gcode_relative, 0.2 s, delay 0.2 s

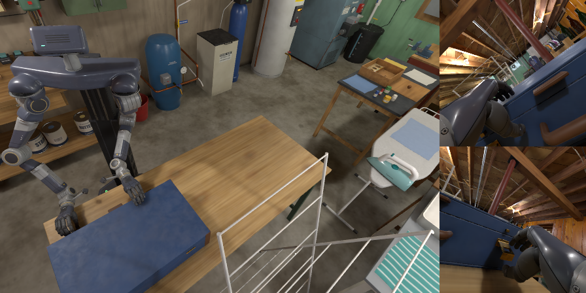R 522 -72 59, 77 43 -46, 53 -5 84, 45, tips 15 17 124, 21 77 126, 4 77 125, -12 77 121, -27 79 109. L 425 213 120, 64 38 -66, -57 -34 -75, 69, tips 15 -6 125, 21 -89 125, 4 -89 125, -12 -89 122, -27 -90 109. Base. Camera 1073 465 1235, -66 15 -73, 13 99 9

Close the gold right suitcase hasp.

T1 G91 G1 X6.7 Y3.9 Z0.0 A0.9 B-0.1 C0.0 S45.3
T2 G91 G1 X0.0 Y0.0 Z0.0 A0.0 B0.0 C0.0 S66.9
